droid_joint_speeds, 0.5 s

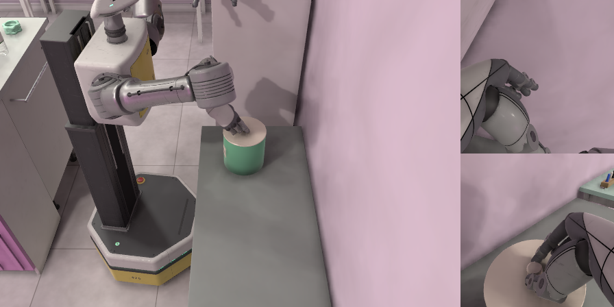R joints 110 45 -98 138 -119 96 5, 481 -101 168, 48 32 -82, 56 -83 0, 5, tips 17 37 133, 19 70 136, 7 49 67, -11 47 60. L joints 12 134 45 132 -88 30 -31, 368 50 549, 32 -91 -26, -95 -32 -4, 104, tips 9 10 133, 25 -112 135, 6 -113 135, -11 -113 131. Torso joints 639. Camera 571 -1161 1134, -9 69 -72, 99 13 0

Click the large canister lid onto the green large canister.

[0.10, 0.05, 0.04, 0.02, 0.10, -0.03, -0.04, 1.00, -0.004, -0.043, 0.017, -0.006, 0.049, 0.022, 0.000, 0.000, 0.000, 0.000, 0.000, 0.000, 0.02, -0.02, 0.00, 0.01, 0.01, 0.02, 0.00, 0.00, 0.000, 0.000, 0.000, 0.000, 0.000, 0.000, 0.000, 0.000, 0.000, 0.000, 0.000, 0.000, 0.001]
